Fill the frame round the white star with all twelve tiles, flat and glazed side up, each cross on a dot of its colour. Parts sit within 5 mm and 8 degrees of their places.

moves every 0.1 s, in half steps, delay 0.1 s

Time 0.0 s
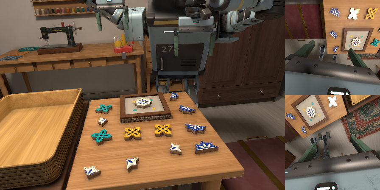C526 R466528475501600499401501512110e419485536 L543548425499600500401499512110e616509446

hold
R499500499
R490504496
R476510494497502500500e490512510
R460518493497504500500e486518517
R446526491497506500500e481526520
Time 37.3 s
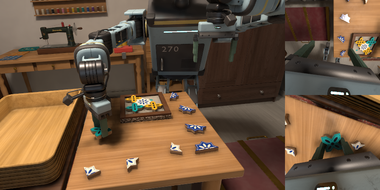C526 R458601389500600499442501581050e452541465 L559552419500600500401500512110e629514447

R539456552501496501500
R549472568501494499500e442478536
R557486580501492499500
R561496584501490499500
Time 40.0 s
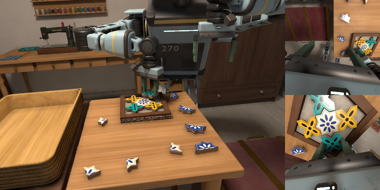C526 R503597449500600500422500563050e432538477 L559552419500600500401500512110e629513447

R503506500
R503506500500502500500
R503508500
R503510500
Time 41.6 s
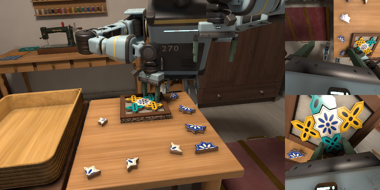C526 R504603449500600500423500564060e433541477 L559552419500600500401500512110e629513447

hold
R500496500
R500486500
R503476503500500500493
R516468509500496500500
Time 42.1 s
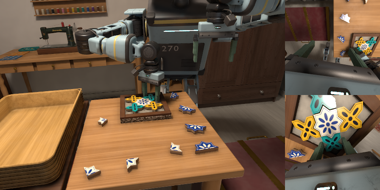C526 R504602449500600500423500564058e433540477 L559552419500600500401500512110e629513447

R533464514500492500500e519476482
R557474523500484500500
R573488533500476500500
R579502535500470500500
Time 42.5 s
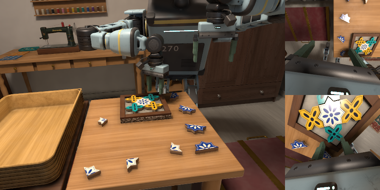C526 R511595452500600500419500559051e437536473 L559552419500600500401500512110e629513447

R575512534500468500500
R563520529500468500500
R550524522500470500500
R537524516500478500500
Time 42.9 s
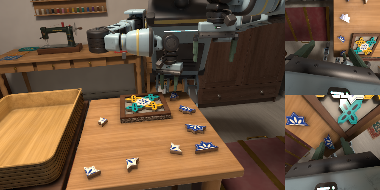C526 R527597460500600500408500538051e451538466 L559552419500600500401500512110e629513447

R524522512500486500500
R512518505
R503514503501498499500
R500508500
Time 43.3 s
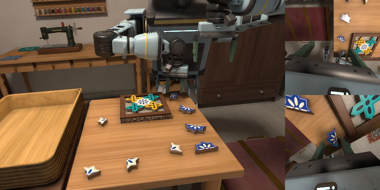C526 R533602462500600500404500527051e457541463 L559552419500600500401500512110e629513447

R500504500
R500502500
hold
hold
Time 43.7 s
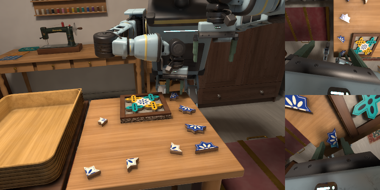C526 R533603462500600500404500527051e456542463 L559552419500600500401500512110e629513447

R503508497500502500500
R504516496500504500500
R503518497e504502498
R501514499
R500508500
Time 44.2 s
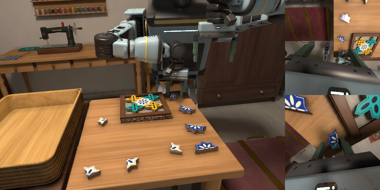C526 R534606462500600500404500529051e457543463 L559552419500600500401500512110e629513447

hold
R500502500
R500500500500500500475
R500500500
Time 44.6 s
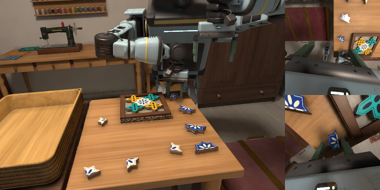C526 R534607462500600500404500529051e457544463 L559552419500600500401500512110e629513447

hold
hold
R500498500
R500486500
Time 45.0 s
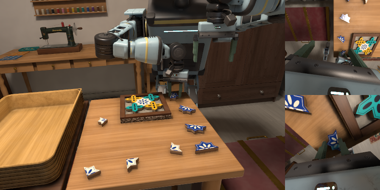C526 R534607462500600500404500529037e457544463 L559552419500600500401500512110e629513447

R499470499
R487450493
R471438487500496500500
R445444474500492500500
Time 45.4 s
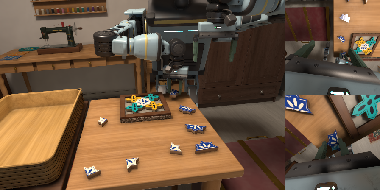C526 R533601461500600500404500529037e456540463 L559552419500600500401500512110e629513447

R421460465501488501500
R407478457501484501500
R404492454500480500500
R401500454500478500500
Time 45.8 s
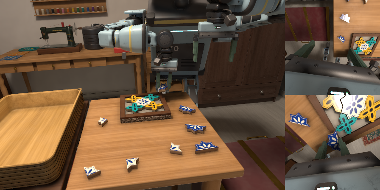C526 R517592454500600500402500520037e442535470 L559552419500600500401500512110e629513447

R402502455501476501500
R404500454501476501500e451492544
R409500456500478500500
R424502464499480501500
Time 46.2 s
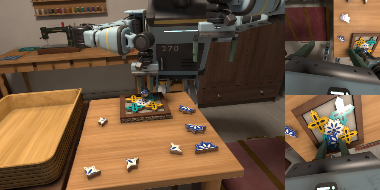C526 R496592444501600501400500503037e428535481 L559552419500600500401500512110e629513447

R438506472499482501500
R455508480500488500500
R471512487500492500500
R486514492
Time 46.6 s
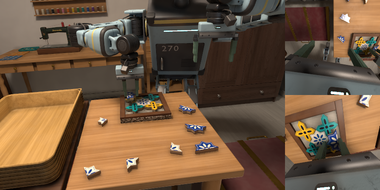C526 R482593438501600500400501491037e423535487 L559552419500600500401500512110e629513447

R496512499
R500510500
R500506500
R501504499
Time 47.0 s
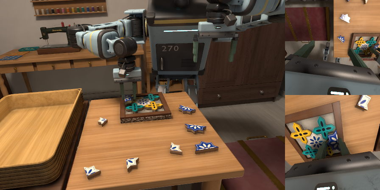C526 R480596437500600500401500489037e422536487 L559552419500600500401500512110e629513447

hold
hold
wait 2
R500502500
R501506501500504500500
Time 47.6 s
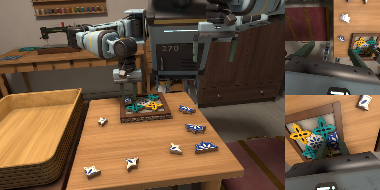C526 R480596437500600500401500489037e422536487 L559552419500600500401500512110e629513447

R501508501500506500500
R500508500
R500510500
R500510500
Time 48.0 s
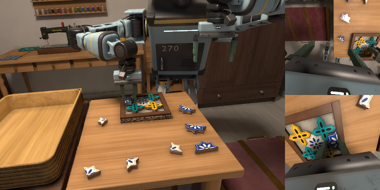C526 R480598437500600500400500491037e422537487 L559552419500600500401500512110e629513447

R500510500
R500510500
R500508500
hold
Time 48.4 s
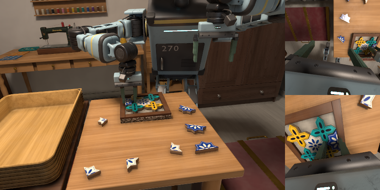C526 R480600437500600500400500491037e422538487 L559552419500600500401500512110e629513447

hold
hold
R500500500500500500510
R500500500500500500508
hold
